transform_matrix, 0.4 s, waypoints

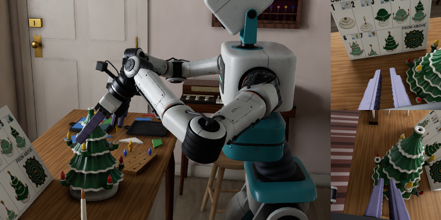R 489 5 210, 15 61 -78, 97 -24 0, 12. L 544 261 254, 63 -7 -77, -9 -100 1, 19. Base. Camera 244 1419 689, 6 -96 -29, -100 -6 1
right matrix: 0.187 0.971 0.152 0.489 0.755 -0.241 0.610 0.005 0.628 0.000 -0.778 0.210; gripper: 0.012
left matrix: 0.772 -0.091 0.629 0.544 -0.063 -0.996 -0.066 0.261 0.632 0.011 -0.775 0.254; gripper: 0.019
base: 0.000 0.000 0.000

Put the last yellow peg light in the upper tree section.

right matrix: 0.082 0.994 0.070 0.485 0.769 -0.107 0.630 0.038 0.634 0.002 -0.774 0.241; gripper: 0.000
left matrix: 0.772 -0.091 0.629 0.544 -0.063 -0.996 -0.067 0.261 0.632 0.012 -0.775 0.254
base: 0.000 0.000 -0.001
